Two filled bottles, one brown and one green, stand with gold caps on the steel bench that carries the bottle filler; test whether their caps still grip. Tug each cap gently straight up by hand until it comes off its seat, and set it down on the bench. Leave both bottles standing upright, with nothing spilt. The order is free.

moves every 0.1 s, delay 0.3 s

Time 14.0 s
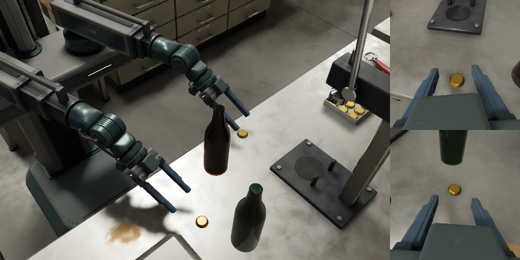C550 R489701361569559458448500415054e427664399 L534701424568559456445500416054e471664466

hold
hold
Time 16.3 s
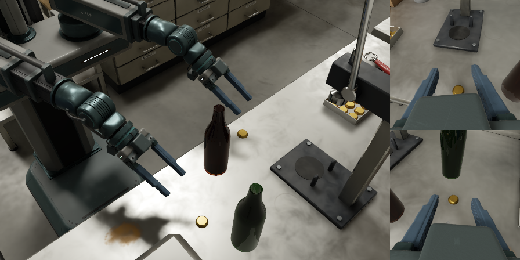C550 R488685362570557457448500415054e423649402 L534685424569557455445500416054e469649467

done
